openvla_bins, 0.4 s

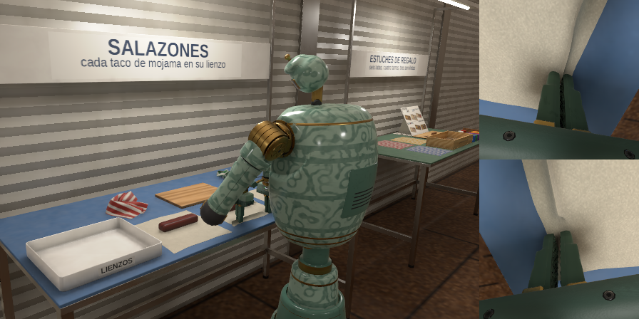R 127 222 1755, -2 97 24, -70 -18 69, 5. L 0 246 1645, -3 97 24, 70 19 -69, 2. Base. Camera 643, 2 -97 -24

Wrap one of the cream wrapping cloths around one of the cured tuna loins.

127 128 130 129 128 129 16 127 127 129 128 128 128 4 128 128 128
